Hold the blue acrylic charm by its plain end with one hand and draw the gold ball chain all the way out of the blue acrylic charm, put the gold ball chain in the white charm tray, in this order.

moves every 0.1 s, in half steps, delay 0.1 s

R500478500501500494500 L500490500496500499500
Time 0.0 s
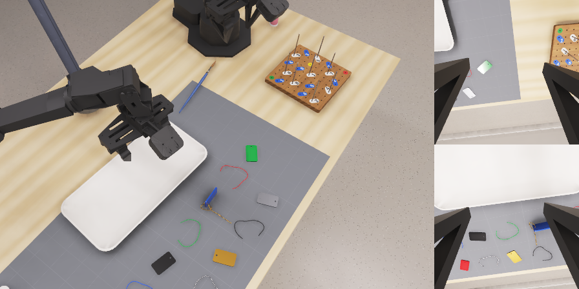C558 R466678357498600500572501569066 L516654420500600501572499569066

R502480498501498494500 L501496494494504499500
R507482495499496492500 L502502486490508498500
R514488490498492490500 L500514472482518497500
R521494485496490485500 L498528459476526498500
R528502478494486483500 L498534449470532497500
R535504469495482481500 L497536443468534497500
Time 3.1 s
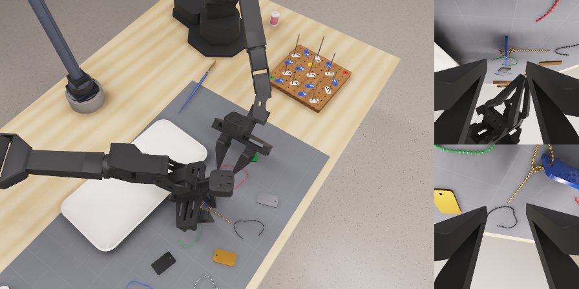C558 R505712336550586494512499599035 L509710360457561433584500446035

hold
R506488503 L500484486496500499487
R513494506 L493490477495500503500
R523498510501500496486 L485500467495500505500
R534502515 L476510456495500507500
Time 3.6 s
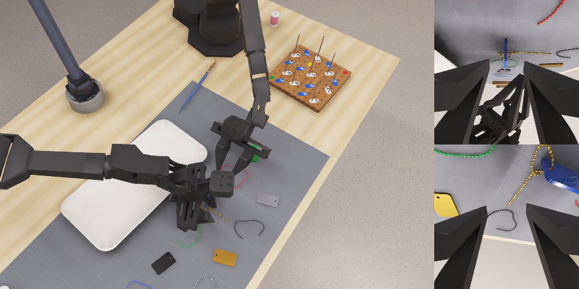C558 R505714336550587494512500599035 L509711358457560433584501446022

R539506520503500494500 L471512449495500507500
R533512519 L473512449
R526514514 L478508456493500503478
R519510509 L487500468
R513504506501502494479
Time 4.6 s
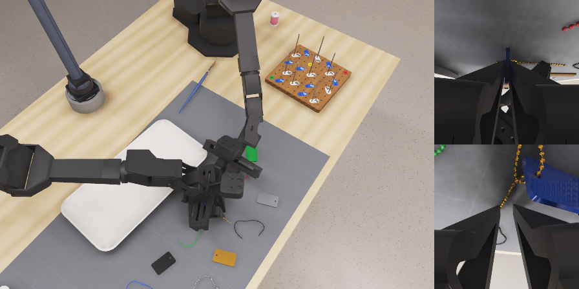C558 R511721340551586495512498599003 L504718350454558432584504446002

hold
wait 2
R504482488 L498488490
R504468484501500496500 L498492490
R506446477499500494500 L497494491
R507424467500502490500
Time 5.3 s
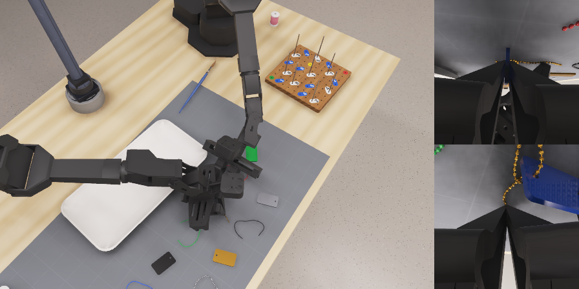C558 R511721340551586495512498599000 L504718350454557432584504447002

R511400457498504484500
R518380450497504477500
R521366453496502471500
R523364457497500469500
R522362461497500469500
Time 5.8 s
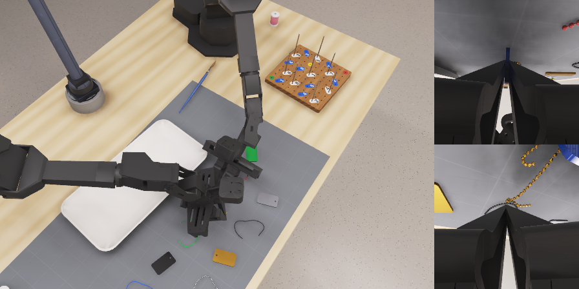C558 R512713332556583493513499599000 L504718350454557432584504447002

R520360461497500469500
R516358460496502471500
R510354463496502473500
R494350471498500475500
R481348479
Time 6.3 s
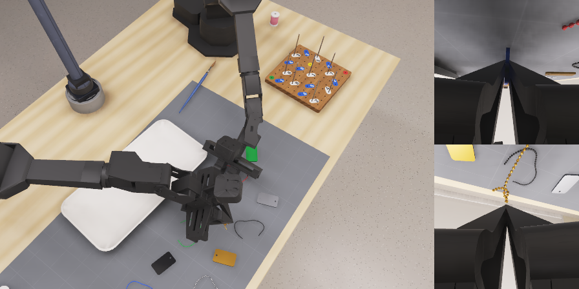C558 R514697325566575491513500599000 L504718350454557432584503447002

R475360488
R477382492500500486500
R483410495
hold
hold
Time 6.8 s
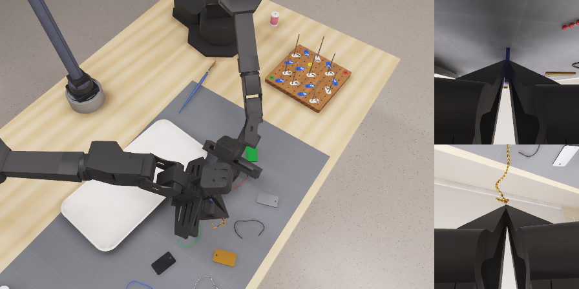C558 R511683323569572491513499599000 L504718350454557432584503447002

hold
hold
hold
hold
hold
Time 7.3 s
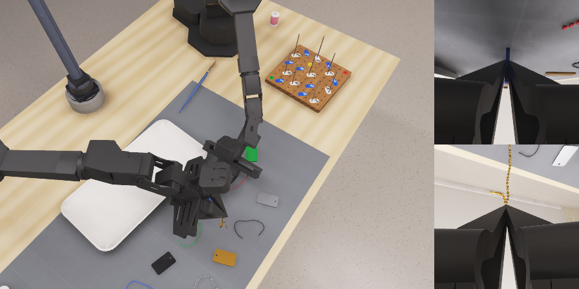C558 R510683323569572492513499599000 L504718350455557432584503447002

hold
hold
hold
hold
hold
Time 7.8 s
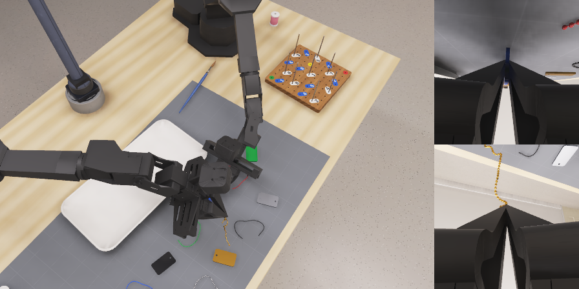C558 R510683323569572492513499599000 L504718349455557432584503447002

hold
hold
hold
hold
hold
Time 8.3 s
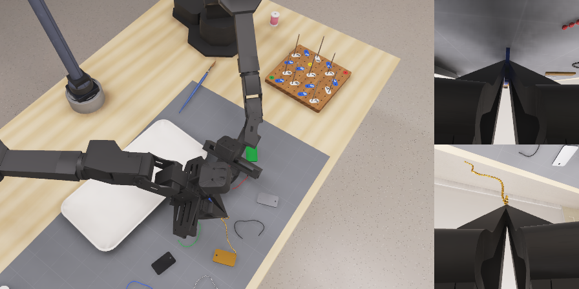C558 R510683323569572492513499599000 L504718349455557432584503447002

hold
hold
R487444508499502492500 L499494494498500500526
R472444522501504494500
R447444544500506498500
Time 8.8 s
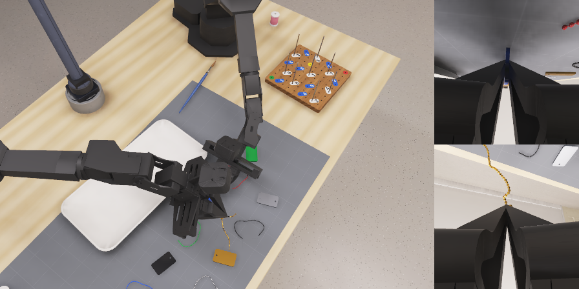C558 R509684323568573491514499599000 L504718350454557432584504447009

R425444569500506500500 L499486494
R408442589502506502500 L504478501
R398444602501506504500 L511468510
R391450603501506506500 L519452523
R388456600501508508500 L529426533494500499500
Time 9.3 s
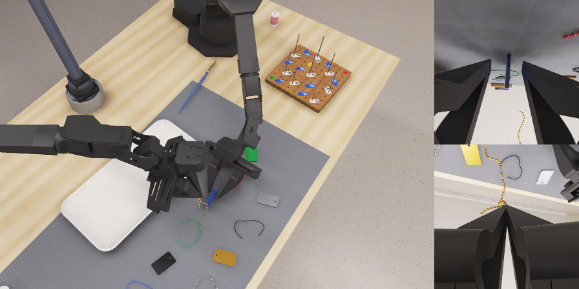C558 R494682337562578488520498598000 L504720351454559433584505446028

R388464596503508509500 L534402544
R391470595503510509500 L534394556
R393482591503510509500 L528388569
R396496585503508509500 L520384580
R408524563501506506500 L518386584
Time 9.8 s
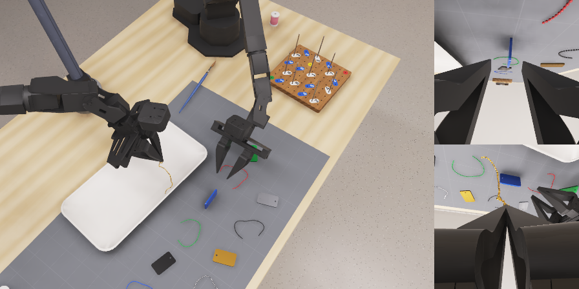C558 R472683358552584486528499596000 L510707362454558433584505447028

R422550535502504502500 L514394579
R445572506 L514412565
R466582485501500496500 L511430548
R477584478 L508450529
R484584475
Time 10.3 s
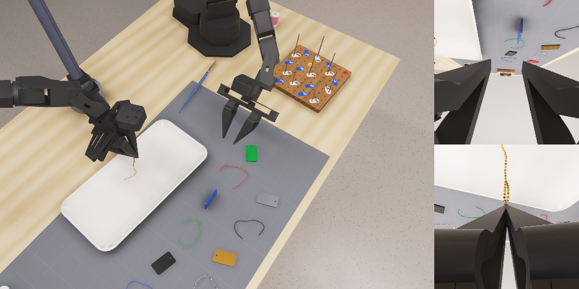C558 R458699363548587485530500595000 L513693376454558432584504447028

R487584476
R489576480
R492556485
R494540489
R497522493
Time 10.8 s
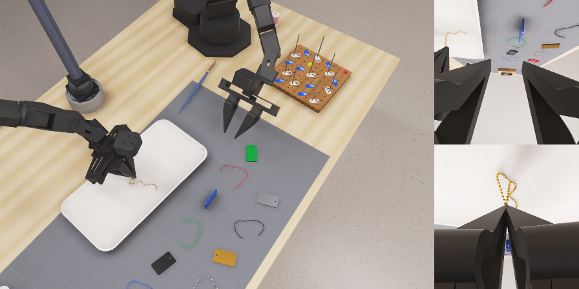C558 R455715359549586485531499595000 L513692377454558433584504446028

hold
R502500498
hold
hold
hold
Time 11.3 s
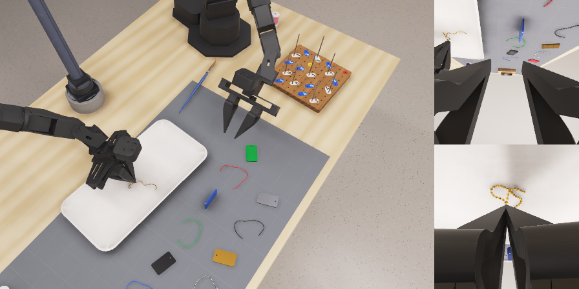C558 R455718359549586485530500595000 L513692377454558433584504446028

hold
hold
hold
hold
R502496498500500498528
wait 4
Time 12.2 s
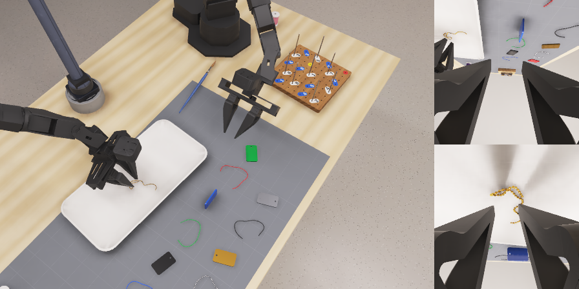C558 R455718359549586485530500595028 L513692377454558433584504446028

hold
R504492499
R502482498
R503468496
R501440496
R497408495
R487378494
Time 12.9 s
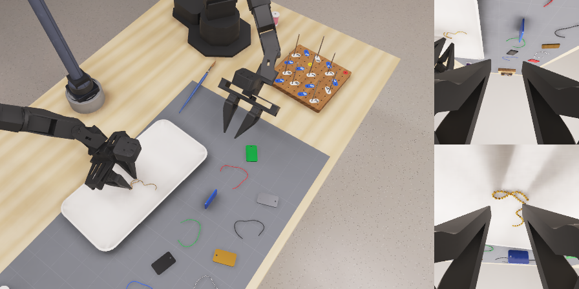C558 R453717358546587484529502596028 L513692377454558433584504446028

R471368492
R461370490
R453386489
R457410491
R466432495
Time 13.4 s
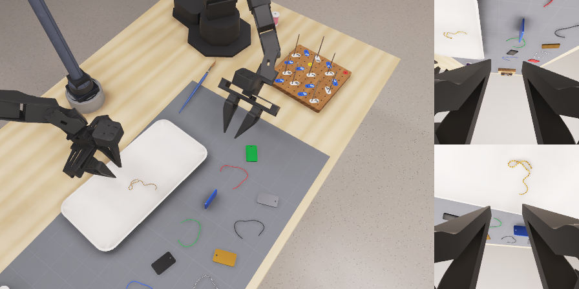C558 R447696356548586484530501595028 L513692377454558433584504446028

R478452499
hold
hold
hold
hold
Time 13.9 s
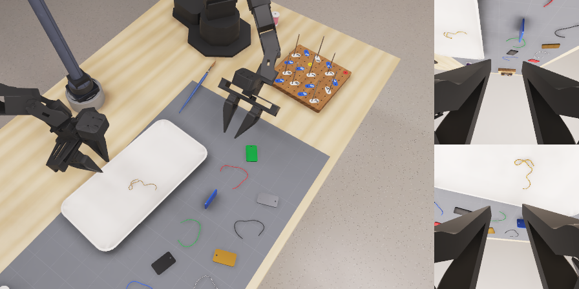C558 R443691355548586484530500595028 L513692377454558433584504446028

hold
hold
hold
hold
hold
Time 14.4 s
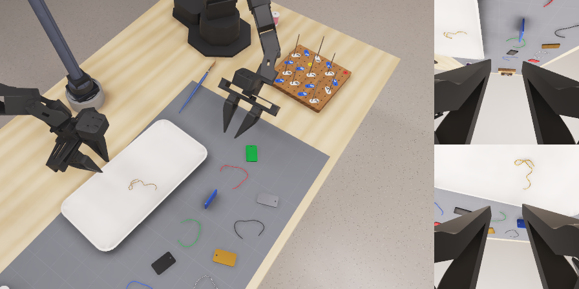C558 R443691355548586484530500595028 L513692377454558433584504446028

hold
hold
hold
hold
hold
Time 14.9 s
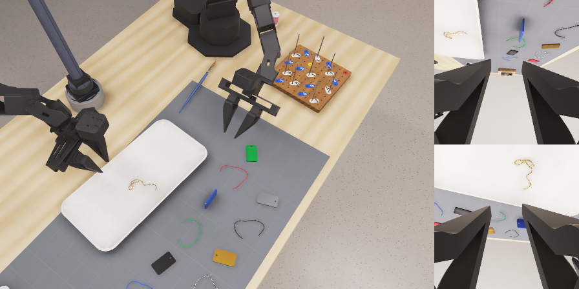C558 R443691355548586484530500595028 L513692377454558433584504446028

done
